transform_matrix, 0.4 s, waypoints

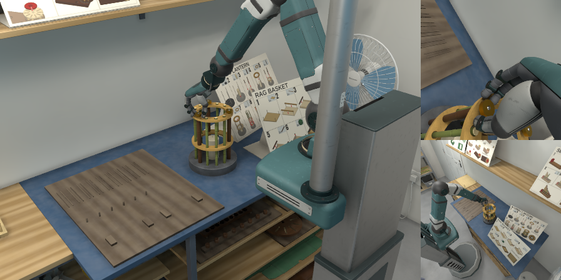R 573 35 1094, 4 -15 -99, 97 26 0, 28, tips 15 25 124, 25 68 126, 6 68 125. Base. Camera -541 906 1764, 67 -56 -48, -65 -76 -2
matrix: -0.254 0.966 0.042 0.573 0.954 0.258 -0.152 0.035 -0.158 0.001 -0.987 1.094; gripper: 0.028; thumb: 0.015 0.025 0.124; index: 0.025 0.068 0.126; middle: 0.006 0.068 0.125
base: 0.000 0.000 0.000

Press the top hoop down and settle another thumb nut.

matrix: -0.253 0.967 0.042 0.573 0.954 0.256 -0.153 0.034 -0.158 0.002 -0.987 1.094; gripper: 0.008; thumb: 0.015 0.032 0.125; index: 0.024 0.059 0.126; middle: 0.006 0.069 0.125
